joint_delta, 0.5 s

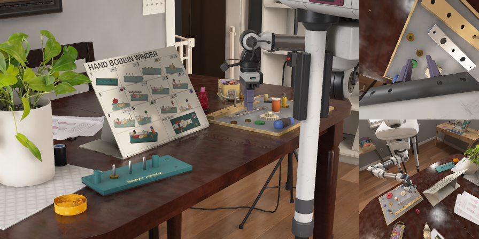R joints 54 96 -83 124 -81 92 -4, 631 56 65, 0 0 -100, 96 -27 0, 36. Torso joints 659. Base. Camera -1139 999 583, 90 -35 -27, -37 -93 -1

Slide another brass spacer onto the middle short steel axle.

R499465447506441475501500 T499 B500500500
